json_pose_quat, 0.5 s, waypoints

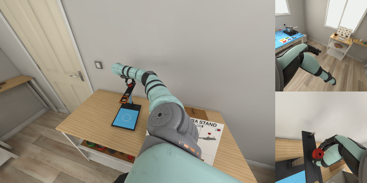R 440 -640 276, 0 0 -100, -52 -85 0, 30, tips 13 18 104, 18 60 105, 3 61 105. L 435 300 602, 64 -40 -65, -43 -89 13, 81, tips 13 10 103, 18 -89 104, 3 -89 105. Base. Head -60 37. Camera 40 -77 723, 39 -69 -61, -87 -50 1
{"right": {"position": [0.440, -0.640, 0.276], "rotation": [0.002, -0.963, 0.271, 0.001], "gripper": 0.030, "thumb": [0.013, 0.018, 0.104], "index": [0.018, 0.060, 0.105], "middle": [0.003, 0.061, 0.105]}, "left": {"position": [0.435, 0.300, 0.602], "rotation": [0.147, 0.892, -0.177, 0.389], "gripper": 0.081, "thumb": [0.013, 0.010, 0.103], "index": [0.018, -0.089, 0.104], "middle": [0.003, -0.089, 0.105]}, "base": [0.000, 0.000, 0.000], "head": [-1.049, 0.646]}

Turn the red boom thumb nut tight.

{"right": {"position": [0.438, -0.640, 0.276], "rotation": [0.001, -0.997, -0.074, 0.001], "gripper": 0.039, "thumb": [0.013, 0.014, 0.104], "index": [0.018, 0.065, 0.105], "middle": [0.003, 0.065, 0.105]}, "left": {"position": [0.433, 0.301, 0.602], "rotation": [0.148, 0.892, -0.177, 0.389]}, "base": [0.000, 0.000, 0.001]}
